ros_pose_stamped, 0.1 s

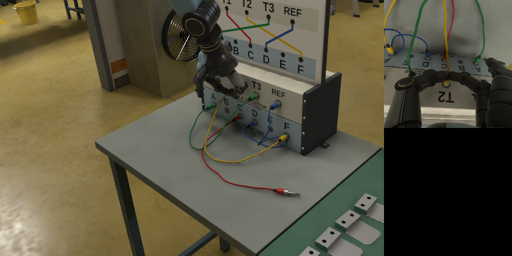R 874 -39 135, 32 8 -94, -22 97 0, 0, tips 0 -13 157, 30 94 176, 0 10 160, -30 95 176. Camera 191 -979 735, 43 74 -52, 83 -55 -10
pose: {position: {x: 0.8743, y: -0.0386, z: 0.1353}, orientation: {x: -0.111, y: 0.980, z: 0.021, w: 0.165}}
gripper: {position: 0.0000}
thumb: {thumb_x: 0.0000, thumb_y: -0.0132, thumb_z: 0.1568}
index: {index_x: 0.0303, index_y: 0.0944, index_z: 0.1761}
middle: {middle_x: 0.0000, middle_y: 0.0097, middle_z: 0.1595}
ring: {ring_x: -0.0303, ring_y: 0.0945, ring_z: 0.1760}

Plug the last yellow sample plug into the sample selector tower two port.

pose: {position: {x: 0.8801, y: -0.0367, z: 0.1372}, orientation: {x: -0.116, y: 0.979, z: 0.021, w: 0.167}}
thumb: {thumb_x: 0.0000, thumb_y: -0.0072, thumb_z: 0.1543}
index: {index_x: 0.0303, index_y: 0.0953, index_z: 0.1755}
middle: {middle_x: 0.0000, middle_y: -0.0020, middle_z: 0.1538}
ring: {ring_x: -0.0303, ring_y: 0.0951, ring_z: 0.1758}
